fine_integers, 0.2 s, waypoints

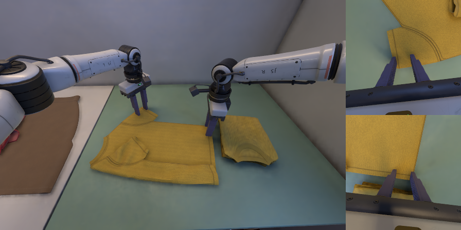R 518 -127 817, 0 0 -100, 100 -6 0, 40. L 620 181 816, -1 0 -100, -82 57 1, 40. Base. Head 3 45. Camera 151 4 1261, 71 4 -71, 5 -100 0
51813,-12691,81716,-22829,-21535,43,4000,62049,18142,81626,14494,-27821,-102,3977,0,0,0,525,7870

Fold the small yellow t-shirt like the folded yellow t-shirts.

51913,-12687,81516,-22832,-21523,37,4000,62060,18045,81469,14494,-27823,-105,3978,-21,4,1,529,7882
